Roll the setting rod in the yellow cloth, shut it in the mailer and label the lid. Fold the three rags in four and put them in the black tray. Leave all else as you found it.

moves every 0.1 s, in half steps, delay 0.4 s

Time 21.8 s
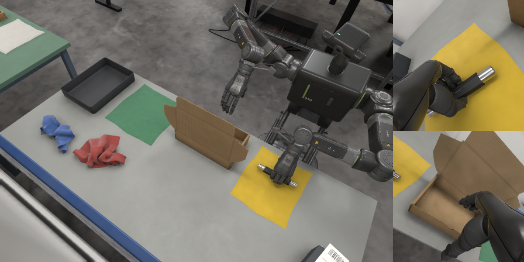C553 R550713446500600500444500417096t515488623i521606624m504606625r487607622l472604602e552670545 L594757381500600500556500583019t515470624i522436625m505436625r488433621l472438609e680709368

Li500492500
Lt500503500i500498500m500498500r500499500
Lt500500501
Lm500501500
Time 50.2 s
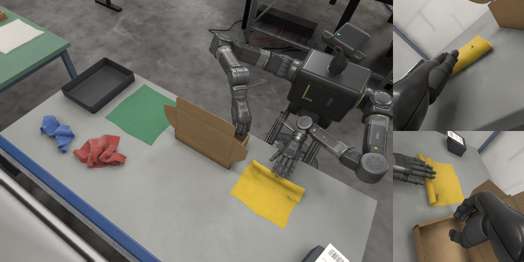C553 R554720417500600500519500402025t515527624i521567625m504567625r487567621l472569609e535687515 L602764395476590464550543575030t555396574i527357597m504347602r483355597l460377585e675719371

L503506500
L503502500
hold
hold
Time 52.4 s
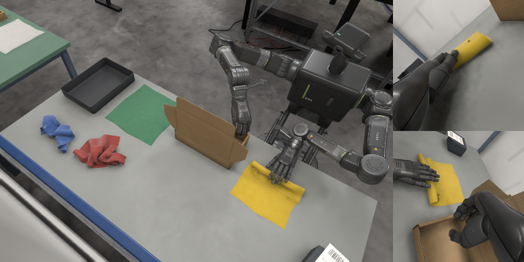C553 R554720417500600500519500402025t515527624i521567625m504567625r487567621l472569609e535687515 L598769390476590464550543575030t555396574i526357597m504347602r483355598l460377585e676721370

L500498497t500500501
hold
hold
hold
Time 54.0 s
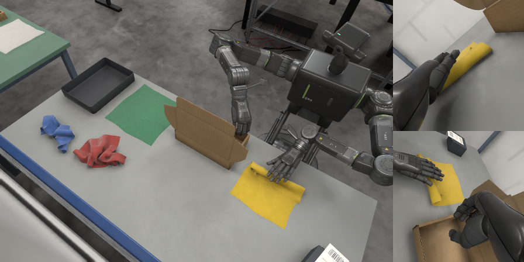C553 R554720417500600500519500402025t515527624i521567625m504567625r487567621l472569609e535687515 L598763388467589468563546563030t556397574i527357597m504347602r483355598l460378585e685716367

L522498508500524503500t499500500
L519500507500518503500t497499500
Lt501500500
L506498500500504500500t500499500
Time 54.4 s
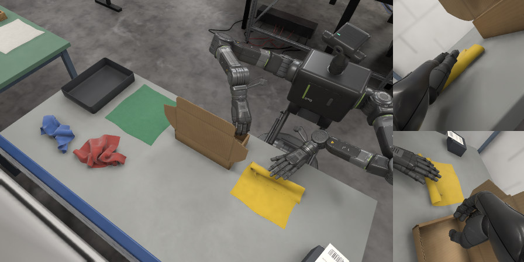C553 R554720417500600500519500402025t515527624i521567625m504567625r487567621l472569609e535687515 L602763390459587474574549547030t556396574i527357597m504347602r483355598l460378585e697713364

Lt502501500
hold
Lt522511498i498505506m500505505r501506506l501503504
Lt528515496r501507507l502503504
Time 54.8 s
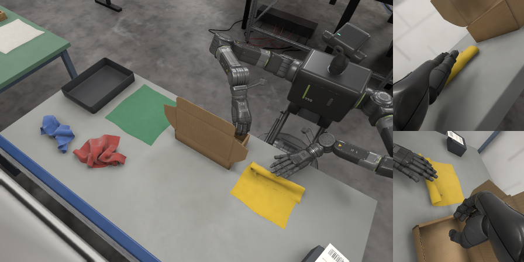C553 R554720417500600500519500402025t515527624i521567625m504567625r487567621l472569609e535687515 L605763391455587478578550538029t555396574i527357597m504347602r483355598l460378585e706713364

Lt527516496i498505506m500505505l502503504
Lt525519494i499504504m500505504l501502503
Lt521520493i500502502
Lt519520492m500503502l500500501
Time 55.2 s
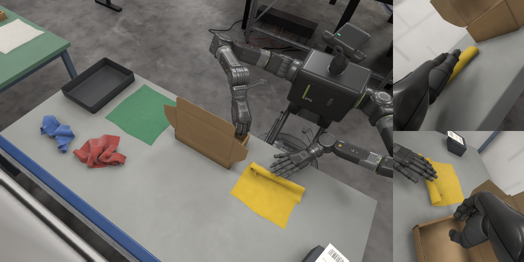C553 R554720417500600500519500402025t515527624i521567625m504567625r487567621l472569609e535687515 L605763391455587478578550538032t566400574i526359600m504349605r483358601l461379587e706713364

Lt518524490m500501501
Lt517527489
Lt515529488
Lt512529487l500499499
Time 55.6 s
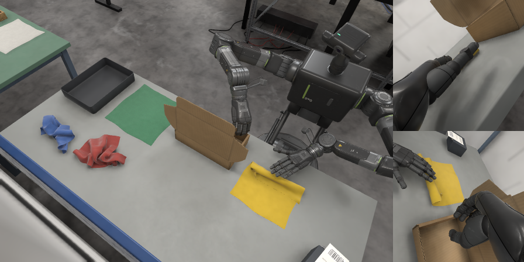C553 R554720417500600500519500402025t515527624i521567625m504567625r487567621l472569609e535687515 L605763391455587478578550538048t597423567i525364605m504355610r484362605l462381590e706713364

Lt508528487
Lt505528486
Lt502528486
L501498502500498500500t499525488
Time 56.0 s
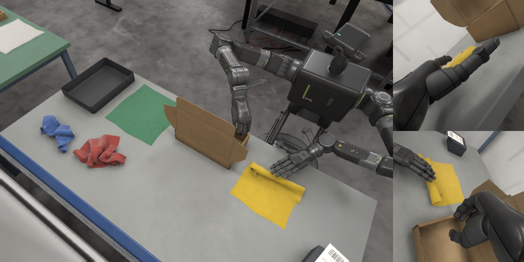C553 R554720417500600500519500402025t515527624i521567625m504567625r487567621l472569609e535687515 L605763391455587478578550538079t617454554i525363605m504356611r484362605l462381590e706713364

L498500504500494500500
L495502507500486500500t499508496e466502500
L492506509500478500500
L489506509500472500500
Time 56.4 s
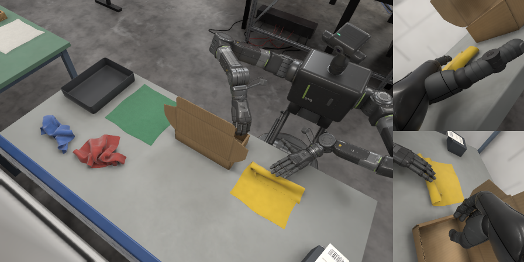C553 R554720417500600500519500402025t515527624i521567625m504567625r487567621l472569609e535687515 L605763391455587478578550538096t623487537i525363605m504356611r484362605l462380589e706713364

L489508509502468499500
L494508508500470497500
L498508507499478498500
L501508504500488500500
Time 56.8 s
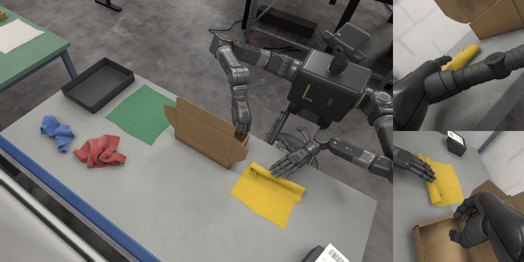C553 R554720417500600500519500402025t515527624i521567625m504567625r487567621l472569609e535687515 L603764392458587473573549547096t623497533i525363605m504356611r484362605l462380589e700714364

L501510502e488504505
L503512500500498500500
L503512500
L503512500
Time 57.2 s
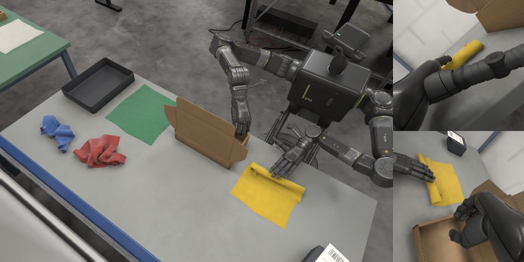C553 R554720417500600500519500402025t515527624i521567625m504567625r487567621l472569609e535687515 L602766393465587466563549560096t623497533i525363605m504355610r484362605l462380589e688719366

hold
hold
hold
L500506494
